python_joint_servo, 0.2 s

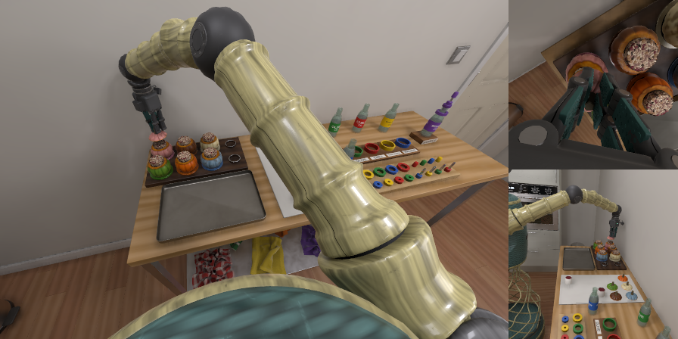R joints 118 -13 31 51 -22 -71 82, 915 170 165, -1 0 -100, -73 -68 0, 12. Torso joints 649. Base. Head -16 45. Camera 128 -23 619, 67 -20 -71, -28 -96 0
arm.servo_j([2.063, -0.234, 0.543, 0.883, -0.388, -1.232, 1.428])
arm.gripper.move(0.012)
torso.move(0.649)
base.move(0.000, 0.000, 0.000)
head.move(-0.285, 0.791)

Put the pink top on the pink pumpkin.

arm.servo_j([2.048, -0.246, 0.539, 0.865, -0.387, -1.226, 1.430])
arm.gripper.move(0.011)
base.move(0.000, 0.000, 0.001)
